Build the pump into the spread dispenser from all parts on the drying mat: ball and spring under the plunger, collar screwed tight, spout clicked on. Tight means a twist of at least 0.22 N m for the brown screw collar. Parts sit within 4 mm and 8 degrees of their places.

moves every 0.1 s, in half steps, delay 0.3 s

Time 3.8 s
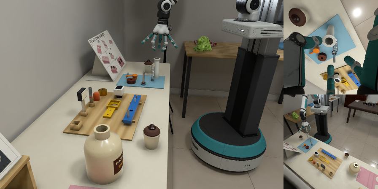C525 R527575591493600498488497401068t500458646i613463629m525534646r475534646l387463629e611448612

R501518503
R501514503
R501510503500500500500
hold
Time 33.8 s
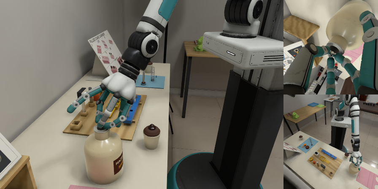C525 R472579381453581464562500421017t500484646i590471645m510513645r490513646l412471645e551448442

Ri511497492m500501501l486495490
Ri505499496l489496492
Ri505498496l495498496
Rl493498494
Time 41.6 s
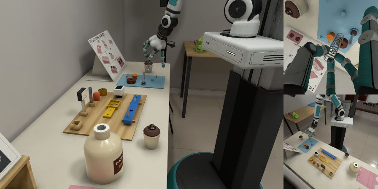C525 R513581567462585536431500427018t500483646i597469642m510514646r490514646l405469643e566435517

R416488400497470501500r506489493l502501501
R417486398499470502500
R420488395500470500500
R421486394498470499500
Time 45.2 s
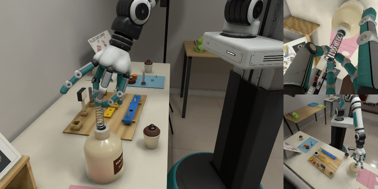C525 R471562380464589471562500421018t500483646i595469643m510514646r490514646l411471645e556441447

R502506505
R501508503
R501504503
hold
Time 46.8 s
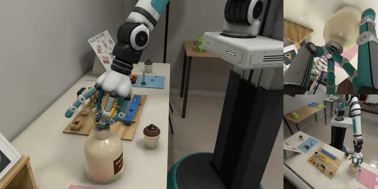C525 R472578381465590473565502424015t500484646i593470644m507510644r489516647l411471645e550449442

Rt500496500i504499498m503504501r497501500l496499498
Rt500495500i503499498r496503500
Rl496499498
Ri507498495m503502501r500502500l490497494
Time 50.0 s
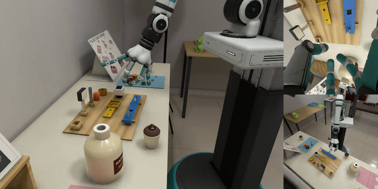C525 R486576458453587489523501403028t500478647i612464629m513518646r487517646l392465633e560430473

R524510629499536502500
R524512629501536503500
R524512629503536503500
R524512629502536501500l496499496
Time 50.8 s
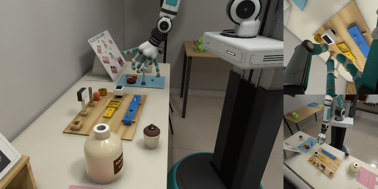C525 R496581513451586513474500403028t500478647i612464629m513518646r487518646l392465634e559431494

R523512627502534501500
R522520619504530502500l496499496
R519538601504524502500l496499496
R512548570502516501500
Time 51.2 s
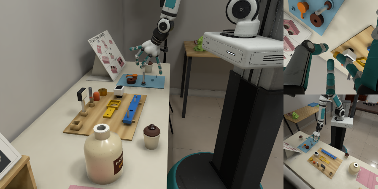C525 R501584540454585525451499413028t500478647i612464629m513518646r487518646l390465632e559434506

R505550535
R501536509
Rl496498496
R500502500
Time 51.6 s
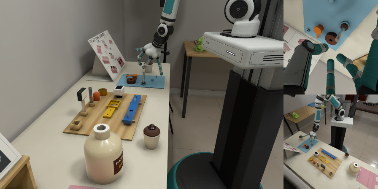C525 R504592559458585532439499421028t500478647i612464629m513518646r487517646l390465632e556441518

Rl497499497
Rl499500499
hold
hold
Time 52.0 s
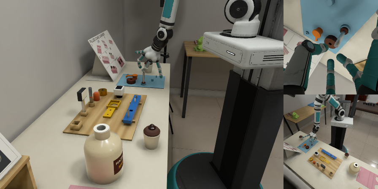C525 R504596559458585532439500421028t500478647i612464629m513518646r487517646l387463629e553445521

R502498496
Rl498499498
hold
hold
R503516499t500503500m498498500r502498500l500500499
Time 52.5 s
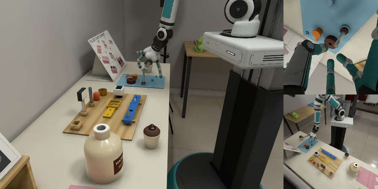C525 R504596559458585532439500421028t500478647i612464629m513518646r487517646l389464631e553445521

R503532499t500502499m499499499r501500500
R502540501t500507497i498500502m496495498r504496498l502501502
R502536501t500502500i500499500m499498500r501499500l498499498
R503526499t500503501m498498501r502497501
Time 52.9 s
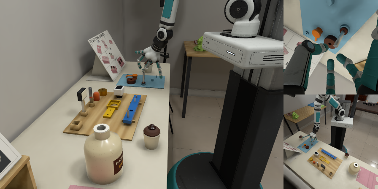C525 R504597559458585532439500421027t500478647i612464629m513517646r487517646l387463629e552446522

R501514498i501500499m499498501
Rt500504501m498497501r502497501
R503500499t500504500m497496500r503496500
Rt500505500m497496500r503495500
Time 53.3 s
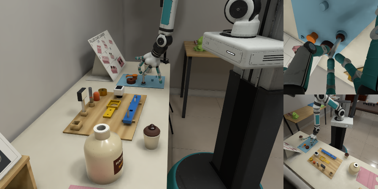C525 R504605559458585532439500421020t500483645i612463630m510514646r489515646l390464632e548453525

Rt500505500m497495500r503495500
Rt500500499m500499500r503495500
Rt500504498i500500501m498496498r503497498
Rt500510494i497501503m494492494r506493494l501500500
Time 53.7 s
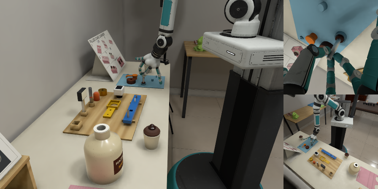C525 R504606559458585532439500421011t500487647i613463629m508511647r492512647l389464631e547453526

Rt500517490i494502505m491489491r508489491l504501503
R501496498t500517489i494502505m490488490r509488490l506502505
R501480498t500516490i494502505m491488491l505502504
R501458498i494502505r508489491l503501502
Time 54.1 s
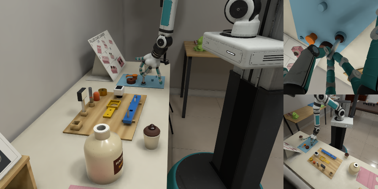C525 R504606559458585532439500421008t500488647i612464629m508510647r493509647l390464631e547453526

R500430494i494502505l502501501
R499408482500496500500i494502504r508489492
R493400454500490500500i494502504l498500499
R488404426501484498500i493502504
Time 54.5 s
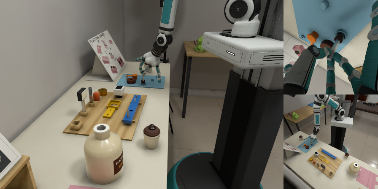C525 R504602559458585532439500421007t500489646i605466636m507510646r494509646l400467640e549450524

R484430398499476497500i493502504
R478456381498472499500i493502504
R477472373498468499500
R474478370498466499500i496502502
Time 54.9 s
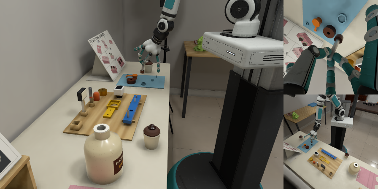C525 R503585552457585530443500418007t500489646i599468640m507510646r493509646l403469642e561434510

R475482368498466499500
R477482367498464499500
R477482367498464499500
R475482368498464499500
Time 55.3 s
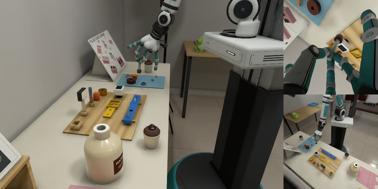C525 R497575523452585519464501407007t500489646i591470644m507510646r493509646l400468640e566428496

R475482368498464499500
R475482368498464499500
R475482366499466497500
R473482366499466497500
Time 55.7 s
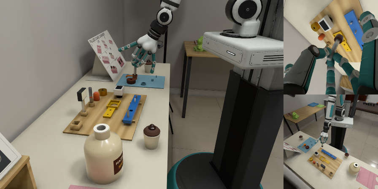C525 R493571495450586507488501401007t500489646i590471645m507510646r493509646l400468640e569426486

R473480366498468499500
R474480364498468499500
R475480362498470499500
R476480360499472497500
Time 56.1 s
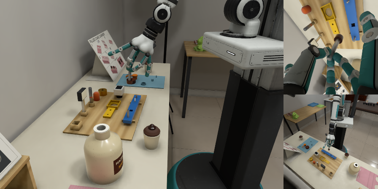C525 R487567467451587494513501401007t500489646i590471645m507510646r493509646l400468640e570426478

R478480361501474498500
R477480363500476500500
R478482365498476499500i499500500m492487491
R478482365498478499500
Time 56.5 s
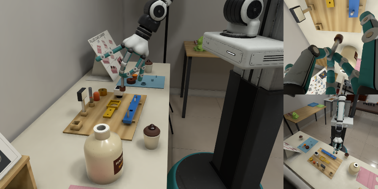C525 R482564439455588484534500406007t500489646i590471645m507510646r493509646l400468640e568427470

R477480367498480499500
R476482371498480499500
R478492381498482499500
R482506397500486500500
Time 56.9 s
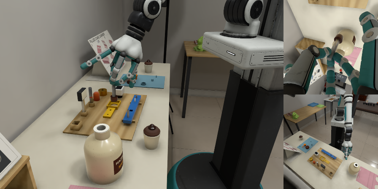C525 R477560414458588478548500412007t500489646i589472645m507510646r493509646l400468640e564431460

R489524437500492500500
R495536474497496501500
R499526497
R501508503
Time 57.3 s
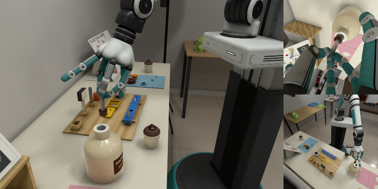C525 R472559384463589472560501420007t500489646i589472645m507510646r493509646l400468640e559438449

R503498503500500500500
hold
hold
hold
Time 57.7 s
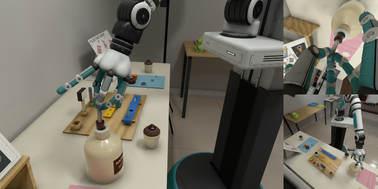C525 R471564380463588471562500421007t500489646i589472645m507510646r493509646l400468640e556442446

hold
hold
R502496505
hold
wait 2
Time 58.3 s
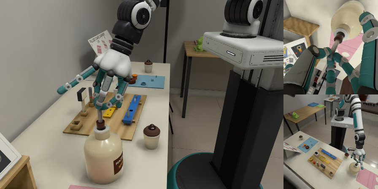C525 R471564380463588471562500421007t500489646i589472645m507510646r493509646l400468640e556442446

R501504503503498499500
R500508500503496497500
R500506500
R500502500
R503504503
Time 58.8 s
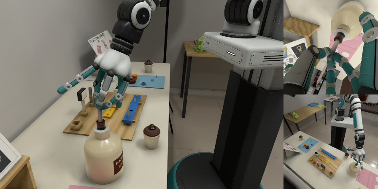C525 R471564381463589472562501422007t500489646i589472645m507510646r493509646l400468640e555442446

R503508503
hold
hold
hold
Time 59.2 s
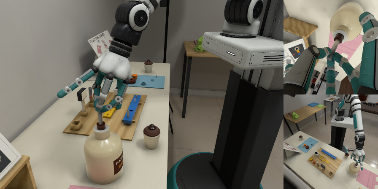C525 R471566380465589472563501422007t500489646i589472645m507510646r493509646l400468640e554443445

R501510503
R501522503500502500500
R501530503
R501526503497502501500t500512493m494490493r506492494
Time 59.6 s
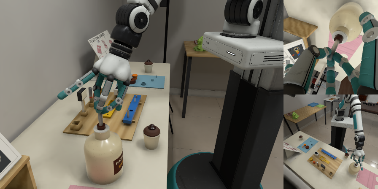C525 R471567380465589472563501422007t500489646i589472645m507510646r493509646l400468640e554444445

R503518503t500504498m498496498r502497498
R503506503t500499500m500501500r500501500
hold
Rm500501500r500501500
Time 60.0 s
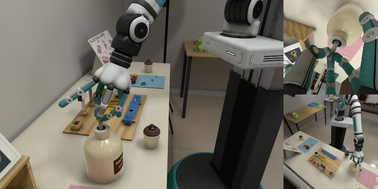C525 R471574380464589472562500421007t500489646i589472645m507510646r493509646l400468640e552446443

R501498503t500499499m501500499r499500499
Rt500497499i502499499m502502499r498502499l499500499
Rt500493499i509497495m504505499r495506499l495498496
Rt500494500i513496493m504505500r496505500l491497493
Rt500496501i517494490m502503501r497504501l492497493
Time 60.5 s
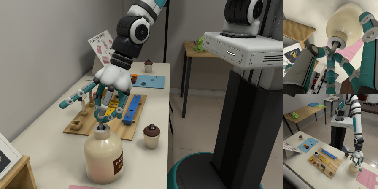C525 R471574380464589472562500421011t500487646i589472645m508512647r492511647l400468640e552447443

Rt500499501i514495490l495498496
R501496503t500497501i510496492m502502501r498503501l494498495
R501482503t500494500m504505500r496505500l494498494
R502462505t500491500m506508500r495508500l495498495
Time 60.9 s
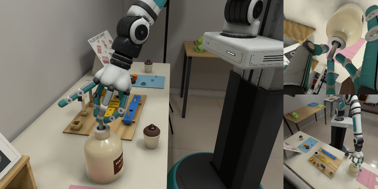C525 R471574380464589472562500421023t500480646i601467638m512516646r489516646l395466636e552447443

R503440514500502500500t500490500i504499496m506509500r494509500l497499497
R504432532501506498500t500489500m507510500r493510500
R507460572502514496500t500489500m507510500r493510500
R509498608500520494500t500489500i502500498m507509500r493509500
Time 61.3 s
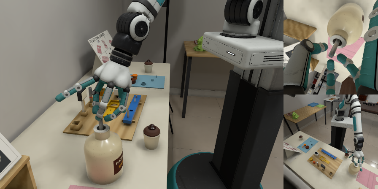C525 R471571381464589472562500421034t500474647i609464633m515520647r485520646l389464631e553445444

R509520625501524492500
R510524628501528492500
R511526626501530492500i503499498m501502500
R511526626502530490500
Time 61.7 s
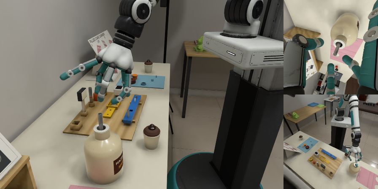C525 R472563394464590476554499416061t500461647i608465634m523531647r477531646l387463629e557438452

R511526626502530490500i504499497
R510526628500534489500i504498496
R510526628500536489500
R510526628500536489500i503499497
